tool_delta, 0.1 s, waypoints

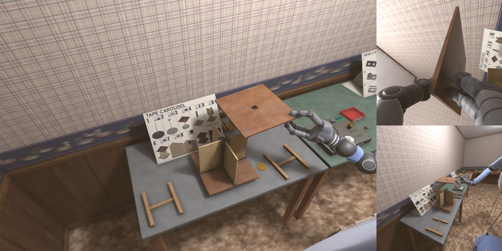R 398 667 731, -82 -42 40, -41 91 10, 8, tips 0 -11 174, 15 17 177, -15 21 176. Base. Camera 1017, -5 68 73, 100 8 0

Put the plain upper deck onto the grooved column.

R464515543502498499492t500527483i500477491m500489497 B500500501
